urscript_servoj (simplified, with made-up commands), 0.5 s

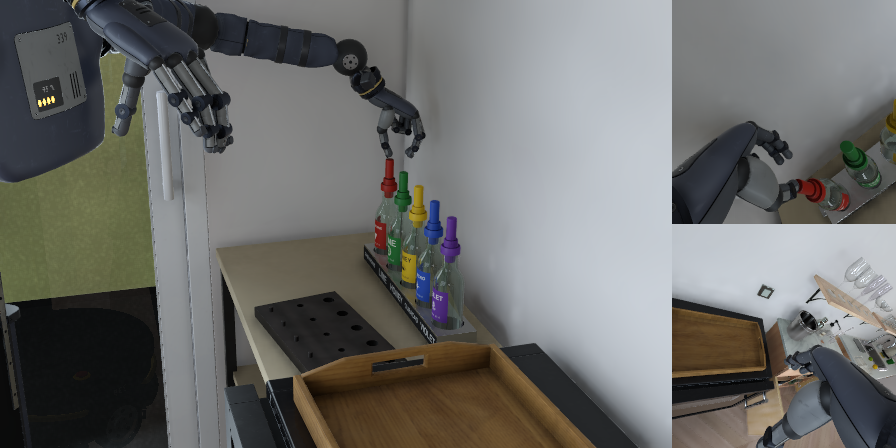R joints -7 133 23 126 101 -51 57, 456 -255 565, 0 0 -100, 100 0 0, 96, tips 15 -12 123, 21 106 124, 4 106 125, -13 107 122, -28 104 102. L joints -35 74 28 72 76 -42 7, 400 731 260, 0 0 -100, -87 -50 0, 28, tips 15 -25 124, 24 -68 125, 6 -68 125, -10 -41 63, -22 -40 57. Torso joints 898. Base. Camera 939 -1048 819, -33 87 -36, 93 36 0
right: servoj([-0.1165, 2.3188, 0.4038, 2.1945, 1.7655, -0.8840, 0.9867])
right: rq_move(0)
right: set_thumb([0.015, -0.012, 0.123])
right: set_index([0.021, 0.106, 0.124])
right: set_middle([0.004, 0.106, 0.125])
right: set_ring([-0.013, 0.107, 0.122])
right: set_little([-0.028, 0.104, 0.102])
left: servoj([-0.6189, 1.2924, 0.4928, 1.2595, 1.3209, -0.7259, 0.1230])
left: rq_move(181)
left: set_thumb([0.015, -0.025, 0.124])
left: set_index([0.024, -0.068, 0.125])
left: set_middle([0.006, -0.068, 0.125])
left: set_ring([-0.010, -0.041, 0.063])
left: set_little([-0.022, -0.040, 0.057])
set_torso([0.898])
set_base([0.000, 0.000, 0.0000])

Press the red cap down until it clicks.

right: servoj([-0.1245, 2.3267, 0.4095, 2.1905, 1.7676, -0.8818, 0.9898])
left: servoj([-0.5608, 1.3029, 0.3945, 1.2098, 1.3627, -0.6802, 0.0905])
left: rq_move(180)
left: set_index([0.024, -0.069, 0.125])
left: set_middle([0.007, -0.068, 0.125])
left: set_ring([-0.010, -0.040, 0.065])
left: set_little([-0.021, -0.040, 0.059])
set_base([0.000, 0.000, 0.0005])
